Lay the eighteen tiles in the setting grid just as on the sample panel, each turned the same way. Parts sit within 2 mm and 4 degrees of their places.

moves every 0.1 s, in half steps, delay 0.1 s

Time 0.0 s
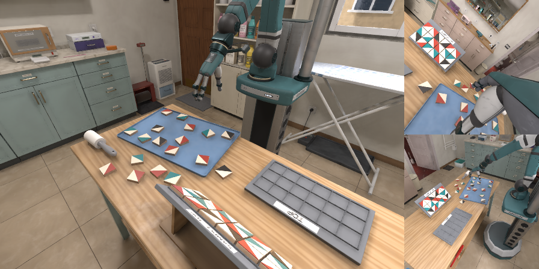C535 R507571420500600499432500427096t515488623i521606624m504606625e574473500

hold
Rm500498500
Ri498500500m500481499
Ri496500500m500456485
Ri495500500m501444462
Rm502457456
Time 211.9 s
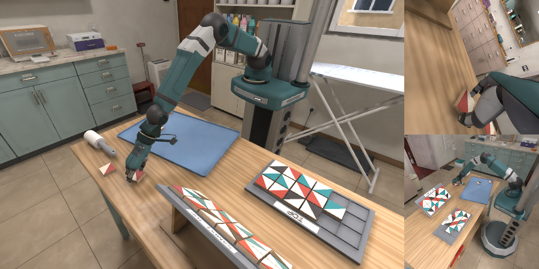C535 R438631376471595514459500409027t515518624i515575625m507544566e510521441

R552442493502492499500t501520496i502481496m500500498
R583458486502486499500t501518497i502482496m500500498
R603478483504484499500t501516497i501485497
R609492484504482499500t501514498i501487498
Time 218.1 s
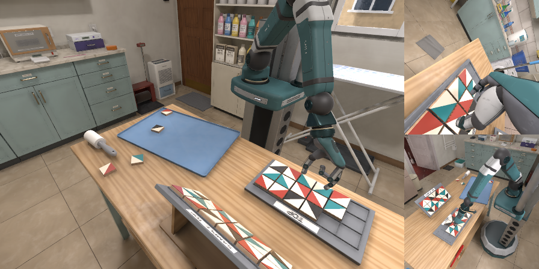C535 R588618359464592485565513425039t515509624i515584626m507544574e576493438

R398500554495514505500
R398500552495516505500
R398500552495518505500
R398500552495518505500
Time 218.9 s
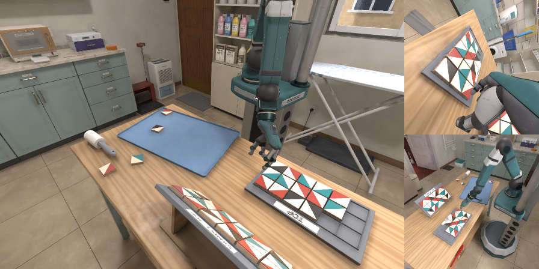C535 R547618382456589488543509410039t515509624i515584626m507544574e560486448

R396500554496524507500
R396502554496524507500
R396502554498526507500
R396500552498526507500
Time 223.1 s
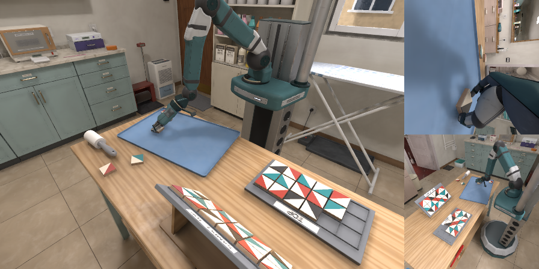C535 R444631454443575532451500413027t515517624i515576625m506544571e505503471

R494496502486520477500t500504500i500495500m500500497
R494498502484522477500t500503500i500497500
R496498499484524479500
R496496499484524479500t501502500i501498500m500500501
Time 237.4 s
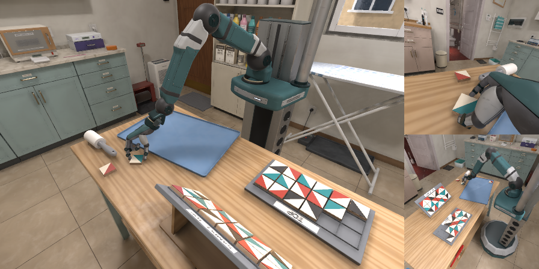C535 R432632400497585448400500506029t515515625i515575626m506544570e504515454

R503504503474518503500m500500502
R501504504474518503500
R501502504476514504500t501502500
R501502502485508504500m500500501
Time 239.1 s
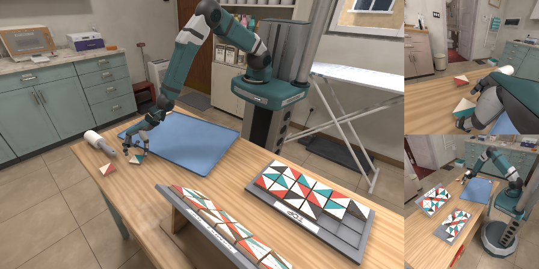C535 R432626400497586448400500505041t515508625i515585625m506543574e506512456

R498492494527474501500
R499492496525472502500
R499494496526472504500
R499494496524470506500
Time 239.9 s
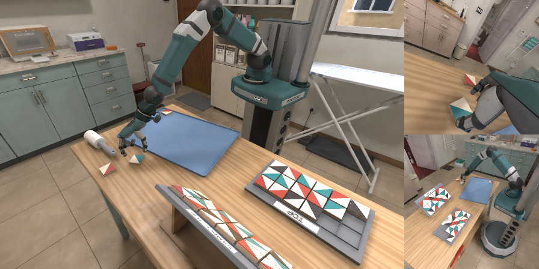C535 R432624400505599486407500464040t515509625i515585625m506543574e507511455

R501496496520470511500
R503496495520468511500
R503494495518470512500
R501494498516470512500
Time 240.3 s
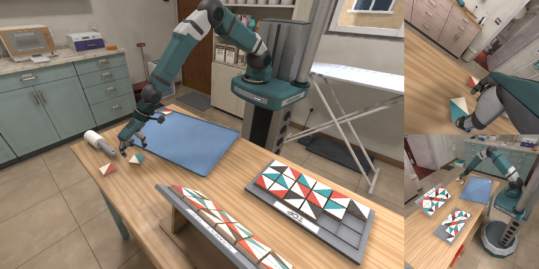C535 R432623399499600501417500444040t515509625i515585625m506543574e508511454

R501496498516470514500
R503498497517468516500
R503496497515470517500
R504496499515470519500
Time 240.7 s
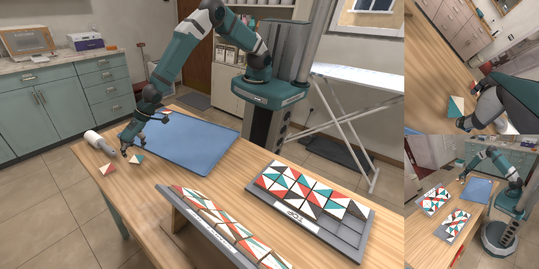C535 R432622399487598512432500426040t515509625i515585625m506543574e509510453

R504496499513470519500
R504496499514472521500
R502498499512472522500
R502498501512474524500
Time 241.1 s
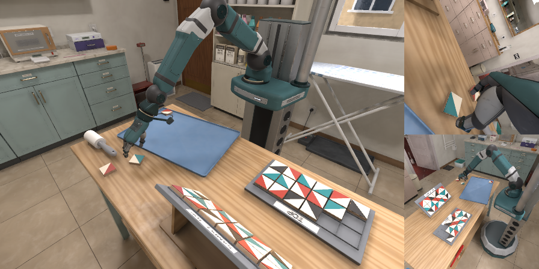C535 R432621399470594517450500413040t515509625i515585625m506543574e510509453

R502500501510476524500
R501502502509476527500
R499504502510478529500
R499504502509480527500
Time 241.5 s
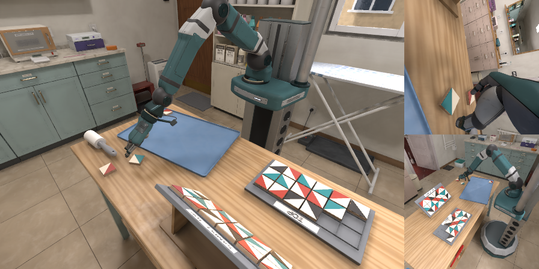C535 R431621399447583517469500405040t515509625i515585625m506543574e511508452

R501502502505488517500
R501500502
hold
hold
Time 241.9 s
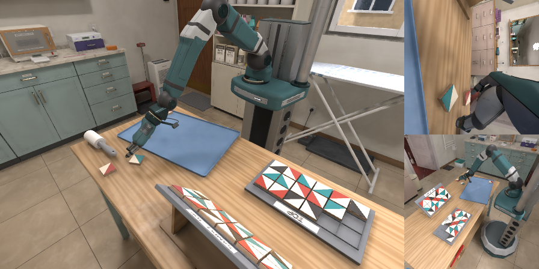C535 R431621400438577515476500403040t515509625i515585625m506543574e511508452

hold
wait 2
R508520498501498502500
R515542494501494504500
R513554495
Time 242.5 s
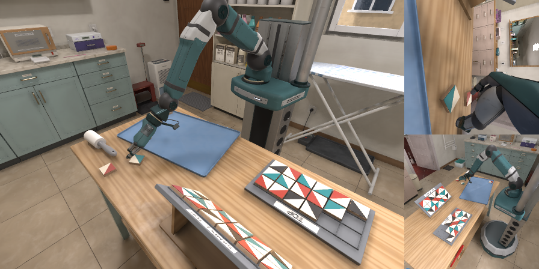C535 R432624399437576515477500403040t515509625i515585625m506543574e510509452

R508550498501496502500t500503500i500497500
R504532499501498502500t501507500i501492500m500500499
R502514499t500503500i500495500m500500501
R502502499501498502500t500503500i500495500m500500501
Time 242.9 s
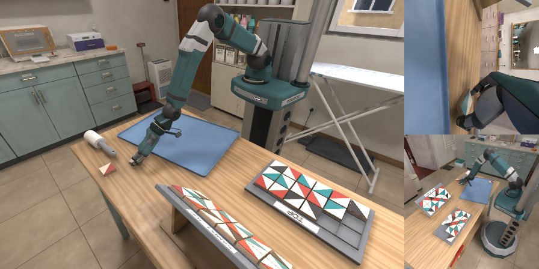C535 R433632399435575514479500402033t515514625i515579625m506543574e507516448

Rt500503500m500500501
hold
Rt500503500i500495500m500500499
Rt501512498i502486498m500500497
Rt501517497i502482497
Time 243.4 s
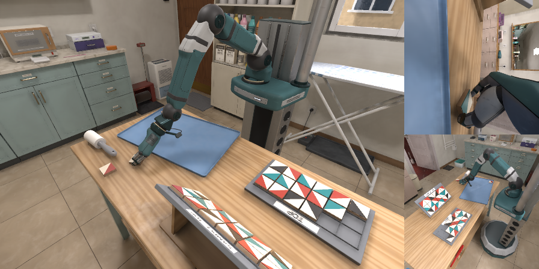C535 R433632399435574514480500402029t515516625i515576625m506543574e508516448

Rt500511498i501489498m500500497
R498498501497508488500t500506499i500493499m500500497
R496498499494516477500t500504499i500495499m500500497
R494496500492522471500t501503500i501497500m500500497
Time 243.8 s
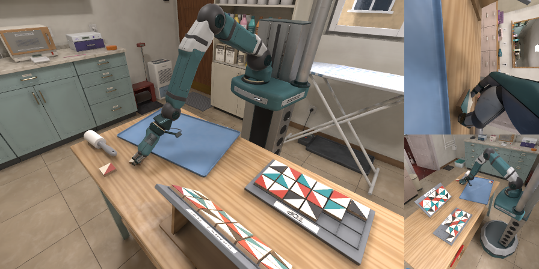C535 R433632399440578515476500403028t515516624i515575625m506544570e508515449

R494496500490524471500t501502500i501498500m500500497
R494496500489524474500t500501500i500499500
R494498500490526476500i500499500m500500501
R494498500490526476500t500501500
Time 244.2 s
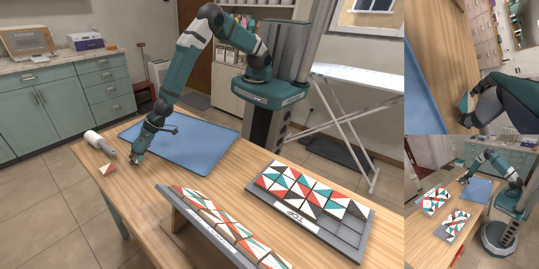C535 R433632399459590518460500409029t515515624i515575625m506544567e507515450

R496498501488526478500t501500500m500500503
R496498501488528478500i500499500m500500503
R496498501487528481500t500503500i500498500
R494498502485530483500t500504500i500497500m500500501
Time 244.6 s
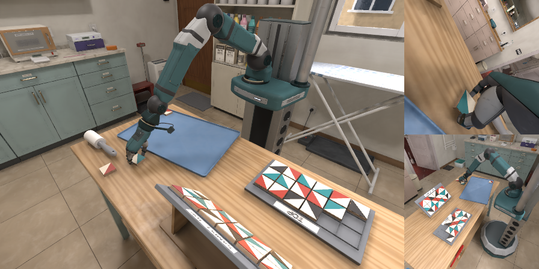C535 R432632399478596516442500419030t516514624i515576626m506543571e506515450

R495500503485530483500t500505500i500496500m500500499
R497500503485530483500t500503500
R497500503484530486500i500497500
R497500503484530486500t500502500
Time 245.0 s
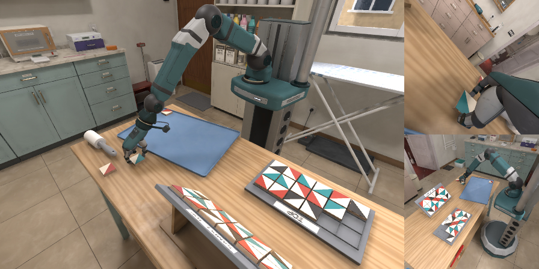C535 R432632399495600506423500436029t515515625i515575626m506543570e505516451

R497500505484530488500m500500501
R497500505482530488500
R497500505481530491500i500498499m500500502
R497500505481530491500t500502499
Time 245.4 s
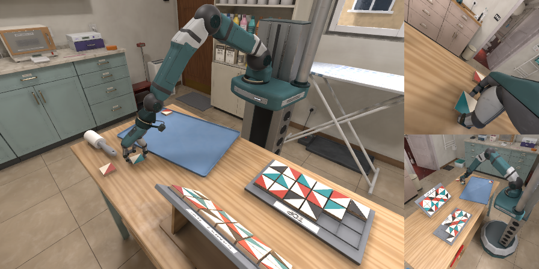C535 R432632399503600493411500454029t515515625i515575626m506543571e505516452

R499500504481530491500
R499500504480530493500t500501500m500500501
R500500506478530493500t501504500i501497500
R500500506478528493500t501507500i501494500m500500498
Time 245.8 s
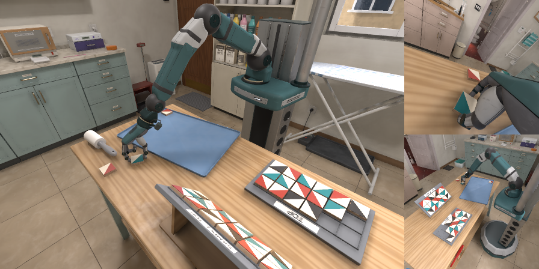C535 R432632399506598479404500472030t515515624i515575625m506543572e504515453

R502502506476528496500t501508499m500500497
R502502506475526498500t500505499m500500497
R502502506475526498500t500504500i500496499m500500497
R502502506475526498500t500502500
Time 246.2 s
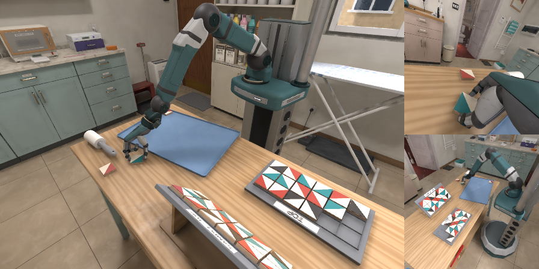C535 R432632400502592461400499492028t515516624i515575626m506543569e504515454

R502504506473524499500i500497499m500501500
R503504505471524501500t501502500i500498500m500500502
R503504503469522502500
R503504503470520504500m500500502
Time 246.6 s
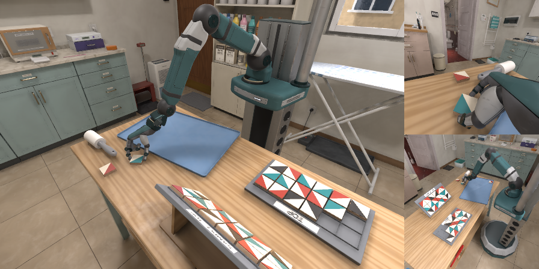C535 R432632400493580441401500513029t515515624i515576625m506544570e503516454

R503504505470518506500t500502500m500500502
R503502503481510505500
Rt500501500i500499500
Rm500500499
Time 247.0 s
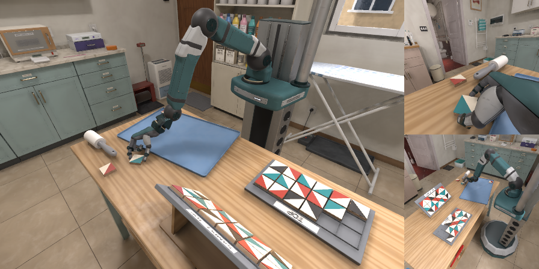C535 R432632400485571431402500521030t515515625i515575626m506544571e502519454

R498498499t500499500i500501500
R498496501t500497500i500503500
R500492500t500495500i500506500
R500482500504498499500t500493500i500508500m500500502
R499474498510496497500t500496500m500500503
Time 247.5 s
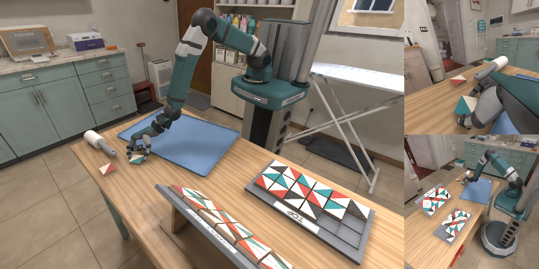C535 R432631400485571431402500520034t515513625i515578626m506544570e502518454

R499476498517490495500
R497484497528484495500m500500502
R497488495532478496500
R497490495531476498500
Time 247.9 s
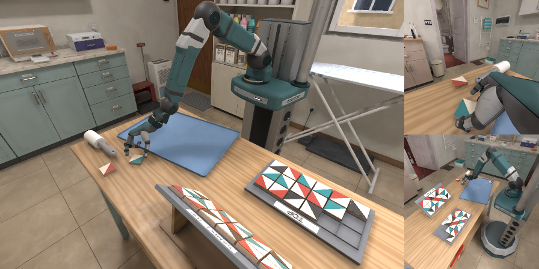C535 R432627400492579439401500513040t515509625i515584626m506543573e505513455

R497490495529476499500t500501500
R498492494529474499500
R498492494527474501500
R499492496526472504500
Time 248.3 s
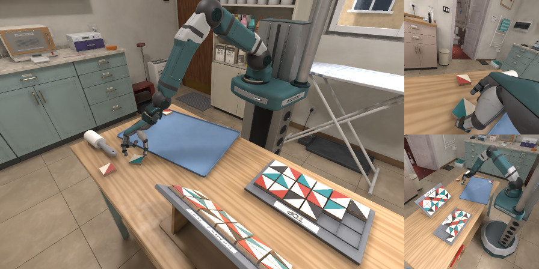C535 R432626400503592460400500493040t515509625i515585626m506543574e506511455

R499492496526472504500
R499494496524472504500
R498494494522470507500
R500494494523470508500
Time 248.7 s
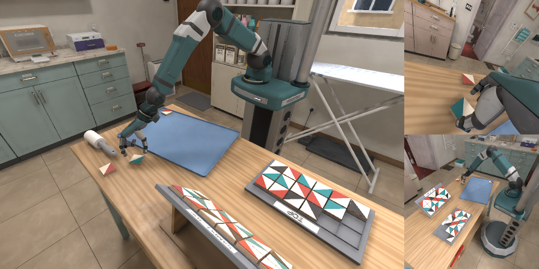C535 R432624400506598479404500472040t515509625i515585626m506543574e507511455

R501494496521470509500
R501496496521470509500
R501496496519470509500
R503496495520470511500
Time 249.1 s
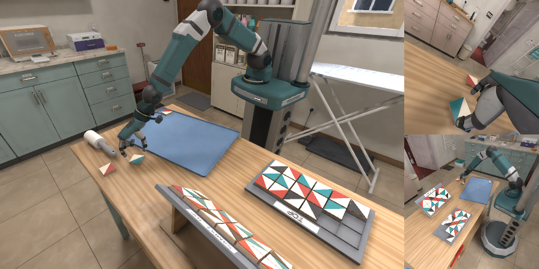C535 R432623399503600494411500454040t515509625i515585626m506543574e507511454

R503494495518468512500
R503494497516468514500
R501496498516470514500
R501498498516470514500
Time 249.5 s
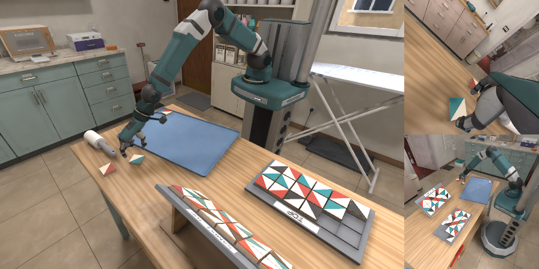C535 R432623399494600507424500435040t515509625i515585626m506543574e508510453

R503498497515470517500
R504496499513470519500
R504496499513470519500
R504496499514472521500
